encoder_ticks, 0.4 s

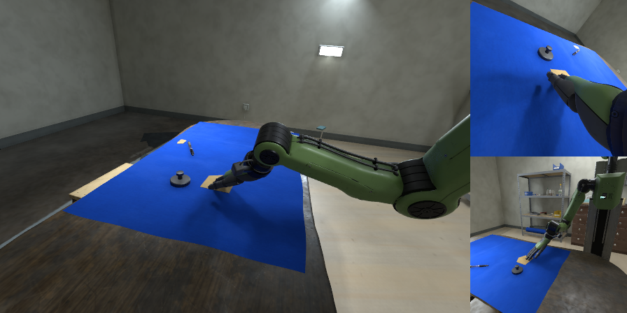R joints 4 22 102 -84 46, 475 -333 582, -8 7 -99, 72 -69 -11, 30, tips 56 104 75, 27 143 97, 4 154 101, -17 145 97. Torso joints 505. Camera 393 124 939, 18 -89 -42, -97 -23 7
2099,2298,3209,1087,2576,30,56,104,75,27,143,97,4,154,101,-17,145,97,505

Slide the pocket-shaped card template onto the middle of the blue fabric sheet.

2100,2301,3205,1089,2580,29,56,104,75,27,143,97,4,151,103,-18,145,97,505
